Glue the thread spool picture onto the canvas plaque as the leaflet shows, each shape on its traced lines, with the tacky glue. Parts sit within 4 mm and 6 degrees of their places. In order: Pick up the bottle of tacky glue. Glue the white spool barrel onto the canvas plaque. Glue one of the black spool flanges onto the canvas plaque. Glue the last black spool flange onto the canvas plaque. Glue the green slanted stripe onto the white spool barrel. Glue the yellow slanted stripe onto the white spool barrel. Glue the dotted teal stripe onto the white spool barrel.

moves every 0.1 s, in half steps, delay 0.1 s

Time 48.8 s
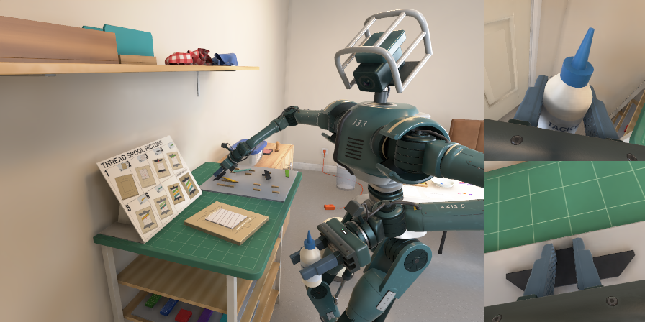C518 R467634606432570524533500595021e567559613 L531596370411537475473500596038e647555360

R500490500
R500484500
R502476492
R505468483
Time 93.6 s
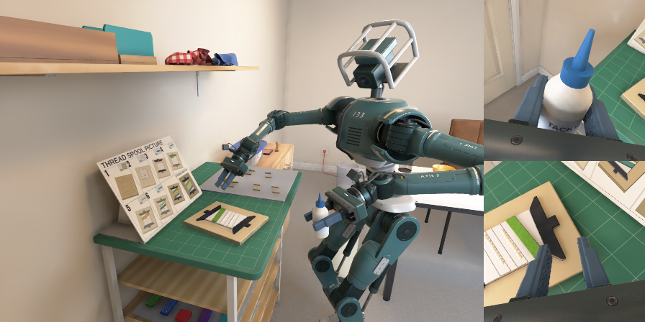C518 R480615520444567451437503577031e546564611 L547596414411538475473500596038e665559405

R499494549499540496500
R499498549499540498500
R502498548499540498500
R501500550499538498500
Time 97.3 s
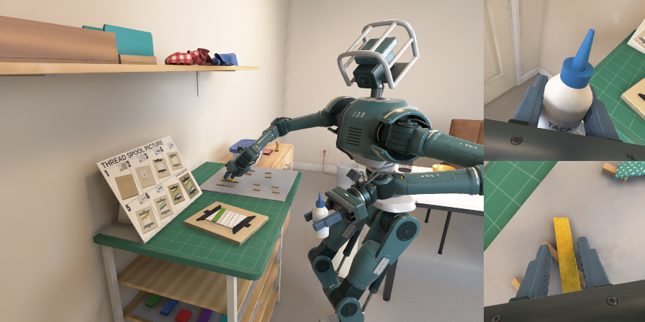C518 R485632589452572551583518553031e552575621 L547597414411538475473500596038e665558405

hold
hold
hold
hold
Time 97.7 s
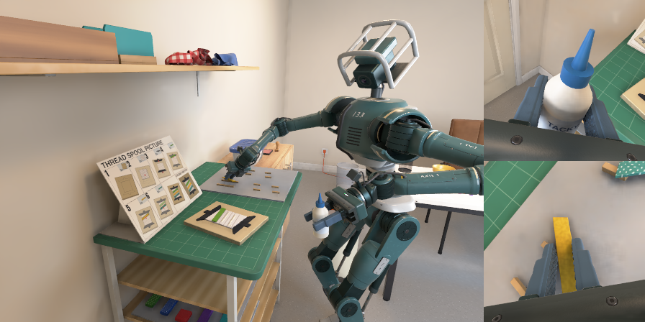C518 R485632589452572551583518553018e552575621 L547597414411538475473500596038e665558405

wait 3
R500496500
R500492500
R500488500
R501486498
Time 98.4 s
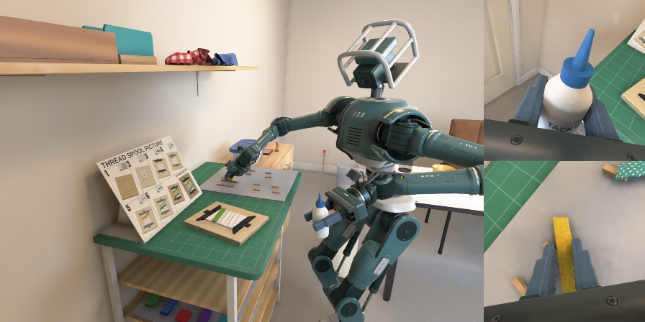C518 R485631589452572551583518553018e552574621 L547597414411538475473500596038e665558405

R500478492
R499470481
R497460464500490500500
R497458450502478499500
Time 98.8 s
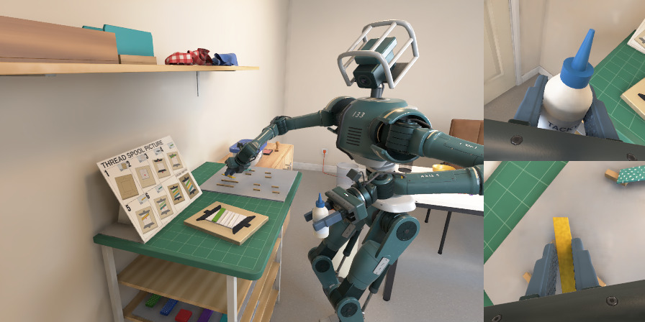C518 R485626586452572550582518554018e552573621 L547597414411538475473500596038e665558405

R497462439502470499500
R496468435502466499500
R496476435502462499500
R495480439504460501500
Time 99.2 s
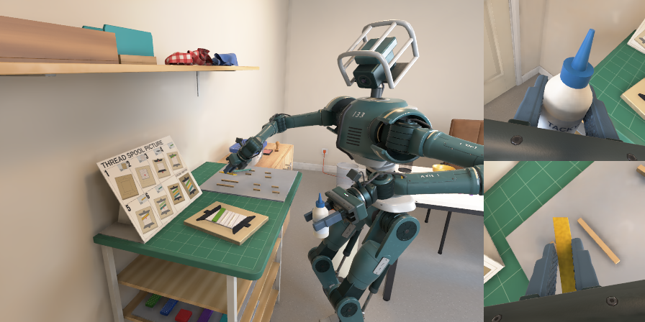C518 R484618573442571539568516571018e550569618 L547597414411538475473500596038e665558405

R497486441504460501500
R497488441504462501500e495486495
R499492442502462501500e495486495
R498492444502462499500
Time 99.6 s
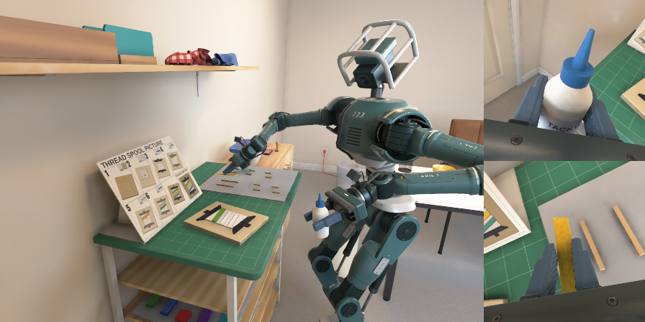C518 R483615561432570523545514588018e549567617 L547597414411538475473500596038e665558405

R498494446502462499500
R498494446502462501500
R500498446503462503500
R500498446503460503500
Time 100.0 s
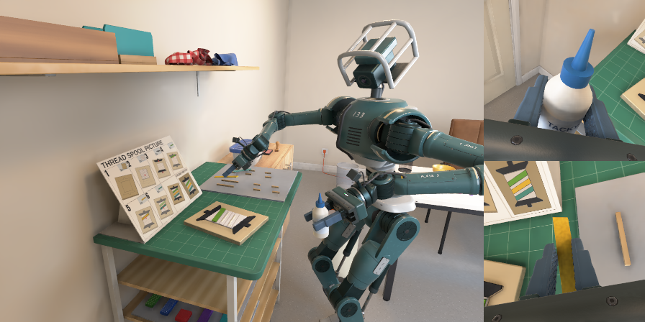C518 R483614549428570505518511598018e548565616 L547597414411538475473500596038e665559405

R500498446502460501500
R501498449502462501500
R501500449501462502500e497492495
R502500447501462502500
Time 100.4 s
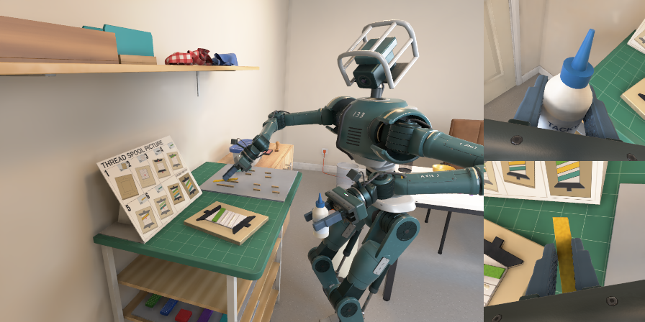C518 R483614537429569486490509599018e548565615 L547597414411538475473500596038e665558405

R502500447501462502500
R502502447501462502500
R503504447501462502500
R503502447501460502500
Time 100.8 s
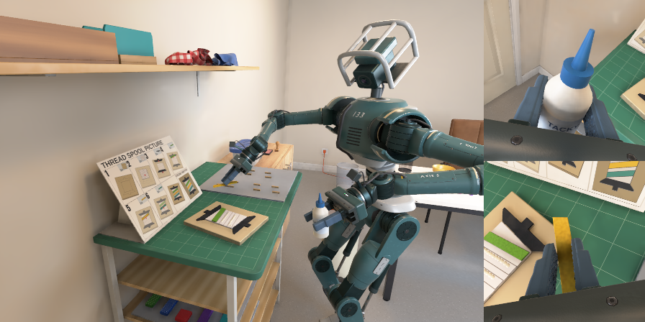C518 R484614526434568468462507592018e547564613 L547597414411538475473500596038e665558405

R503504447501460502500e494488484
R503504447501462502500e493486480
R504506445501462504500e491488471
R506508444501462504500
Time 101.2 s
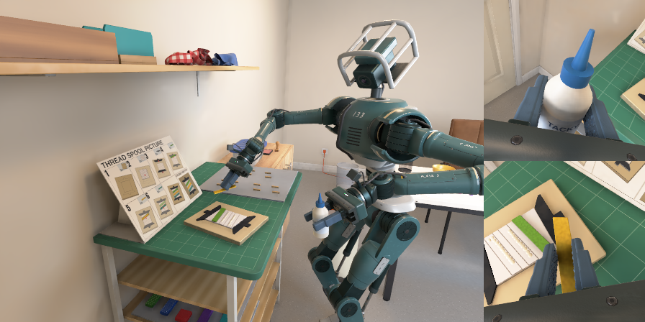C518 R484615514444567451437505578018e545562609 L547596414411538475473500596038e665559405

R506510444501462502500
R507510442499462502500
R505510439499460504500
R506516437499462504500
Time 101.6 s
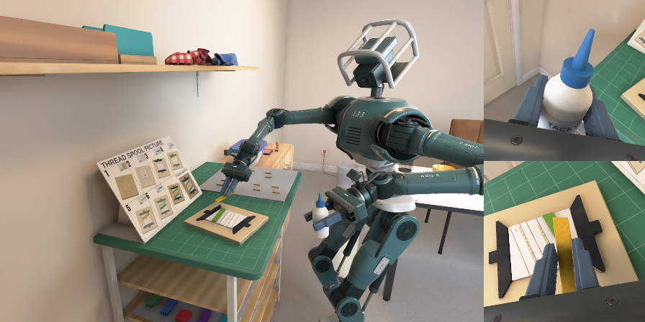C518 R486617502458566437418503557018e543560601 L547597414411538475473500596038e665558405

R508520438499464504500
R509524442499468504500
R505522456499474502500
R506518470499482502500
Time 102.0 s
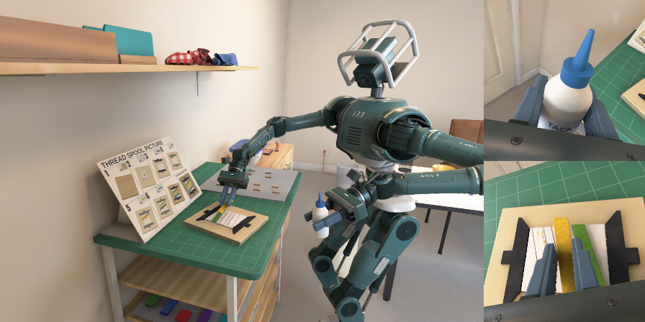C518 R487621489473564428407501536018e544568590 L547597414411538475473500596038e665558405

R504512486499490502500
R501504496
hold
hold
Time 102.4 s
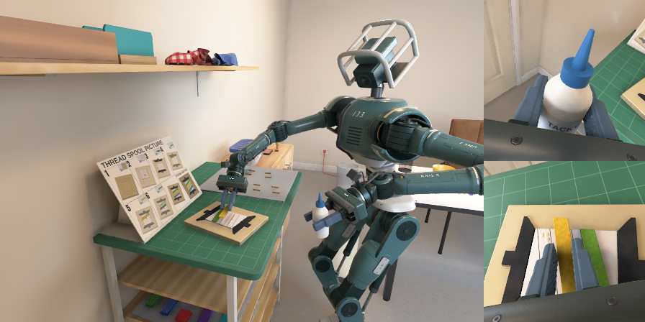C518 R487623487477564427405500530018e545573585 L547597414411538475473500596038e665558405

R500514500502500501500
R499526502
R499528502
R500520500
R500516500
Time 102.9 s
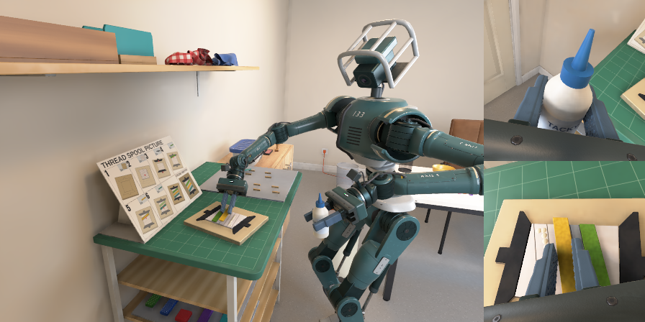C518 R487627487477565427405500530018e546575584 L547597414411538475473500596038e665558405

R500512500
R500510500
R500508500
R500504500
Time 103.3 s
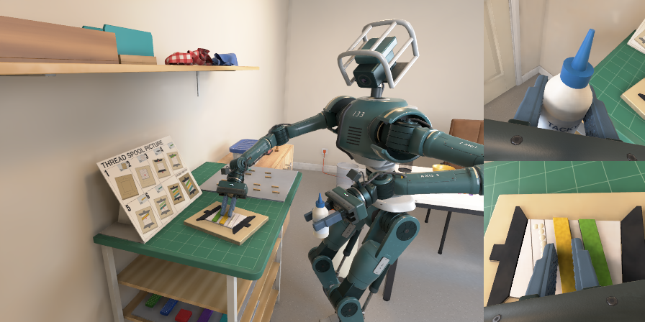C518 R487630487477565427405500530018e546577583 L547597414411538475473500596038e665558405

R500504500500500500510
R500504500500500500505
hold
hold
